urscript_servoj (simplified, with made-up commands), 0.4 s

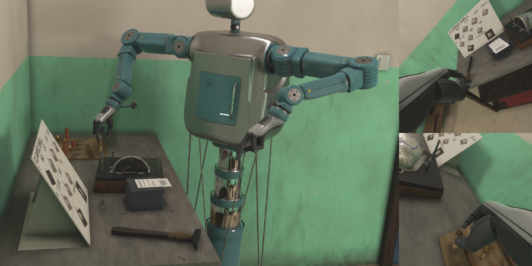R joints 8 93 -52 121 11 -32 86, 336 -426 931, 0 0 -100, 100 -8 0, 13, tips 15 27 125, 15 67 126, 6 44 74. L joints 60 93 -75 128 63 -41 29, 379 359 1052, 0 0 -100, -95 30 0, 0, tips 33 -78 95, 29 -110 121, 5 -40 64. Torso joints 422. Base. Camera 1724 1170 1535, -76 -59 -26, -63 78 6
right: servoj([0.1470, 1.6193, -0.9138, 2.1164, 0.1956, -0.5597, 1.4953])
right: rq_move(220)
right: set_thumb([0.015, 0.027, 0.125])
right: set_index([0.015, 0.067, 0.126])
right: set_middle([0.006, 0.044, 0.074])
left: servoj([1.0542, 1.6251, -1.3091, 2.2411, 1.0925, -0.7158, 0.5076])
left: rq_move(255)
left: set_thumb([0.033, -0.078, 0.095])
left: set_index([0.029, -0.110, 0.121])
left: set_middle([0.005, -0.040, 0.064])
set_torso([0.422])
set_base([0.000, 0.000, 0.0000])

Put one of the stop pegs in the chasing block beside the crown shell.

right: servoj([0.1234, 1.6037, -0.9624, 2.0114, 0.0752, -0.4613, 1.5783])
right: rq_move(221)
right: set_thumb([0.015, 0.027, 0.124])
right: set_index([0.015, 0.067, 0.125])
right: set_middle([0.007, 0.044, 0.073])
set_base([0.000, 0.000, -0.0002])
